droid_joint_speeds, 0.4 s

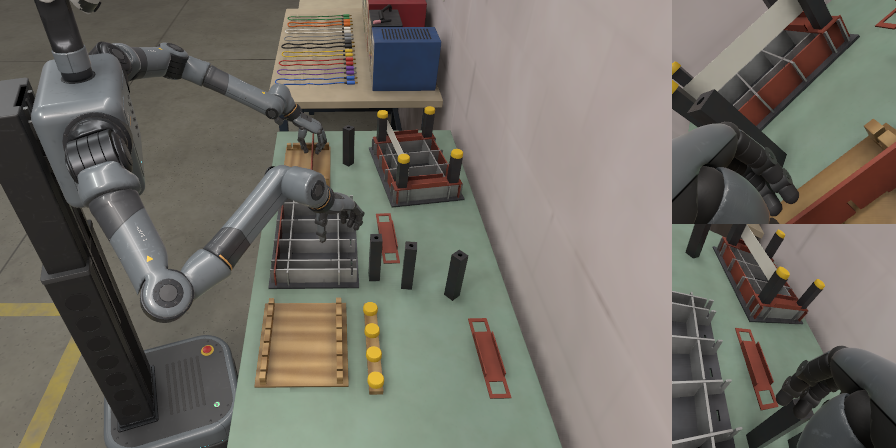R joints 9 50 -15 122 47 -70 11, 541 -239 219, 1 1 -100, 89 45 1, 68, tips 17 4 124, 27 89 125, 6 89 124, -16 89 121. L joints 43 63 -67 78 71 -26 11, 654 355 76, 0 0 -100, -95 32 -1, 23, tips 17 -26 124, 25 -65 125, 6 -66 125, -14 -67 121. Torso joints 785. Base. Camera 239 -1153 1044, 24 73 -64, 95 -32 -1

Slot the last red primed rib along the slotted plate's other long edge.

[0.00, 0.00, 0.00, 0.00, 0.00, 0.00, 0.00, 0.29, 0.000, 0.000, 0.000, 0.000, 0.000, 0.000, 0.000, 0.000, 0.000, 0.000, 0.000, 0.000, -0.02, -0.07, -0.01, -0.08, 0.00, 0.04, -0.04, 0.93, 0.000, -0.016, -0.001, -0.002, 0.019, 0.001, 0.000, 0.019, 0.000, 0.001, 0.012, 0.000, 0.000, 0.000, 0.000, 0.000]
